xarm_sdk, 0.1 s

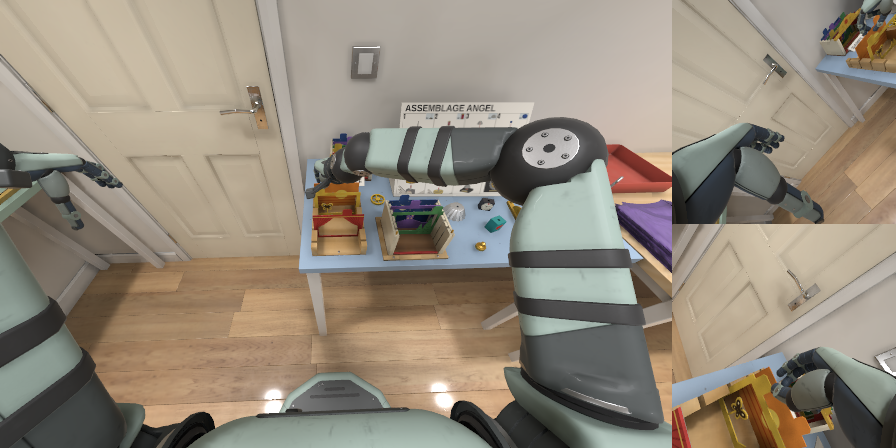R 620 17 945, 21 4 -98, 90 38 21, 9, tips 14 40 102, 18 65 106, 4 59 105, -8 27 57. L 422 402 1089, 0 0 -100, -100 0 0, 81, tips 13 10 103, 18 -89 104, 3 -89 105, -11 -90 102. Base. Camera 132 0 1362, 64 -2 -77, -3 -100 0
right.set_servo_cartesian([620.1, 17.1, 944.9, 168.1, 2.6, 112.3])
right.set_gripper_position(98)
right.move_thumb(13.8, 39.9, 101.9)
right.move_index(18.0, 64.9, 105.6)
right.move_middle(3.5, 58.7, 105.1)
right.move_ring(-7.7, 27.3, 56.6)
left.set_servo_cartesian([421.8, 402.1, 1089.1, 179.9, -0.1, -90.0])
left.set_gripper_position(850)
left.move_thumb(12.6, 10.3, 103.3)
left.move_index(17.7, -89.0, 104.3)
left.move_middle(3.3, -89.5, 105.3)
left.move_ring(-10.5, -90.1, 102.1)
base.move(0.0, 0.0, 0.0)

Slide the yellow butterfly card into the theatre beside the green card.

right.set_servo_cartesian([620.9, 17.0, 942.8, 167.8, 2.6, 112.3])
right.set_gripper_position(102)
right.move_thumb(14.2, 40.5, 101.4)
right.move_index(18.0, 65.0, 105.6)
right.move_middle(2.9, 58.5, 105.6)
right.move_ring(-7.2, 26.9, 57.2)
left.set_servo_cartesian([421.4, 400.9, 1089.6, 180.0, -0.1, -90.0])
base.move(0.0, -0.3, 0.0)
